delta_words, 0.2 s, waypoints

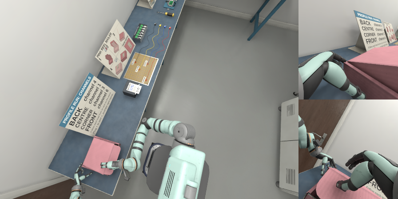R -286 1019 -101, -60 77 -21, -79 -56 24, 44, tips 13 11 104, 18 67 105, 4 68 105. L -461 1122 -119, 43 64 64, 76 13 -64, 60, tips 13 11 103, 12 -87 104, 5 -37 63. Base. Camera 1175, 0 94 34, 100 0 0

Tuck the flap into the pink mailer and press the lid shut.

R left 3 down 8 tipaway 0 close 1t500500500i500500500m500500500 L right 6 down 1 near 2 tipaway 0 open 1t500499500i500498500m500500501 B500500500
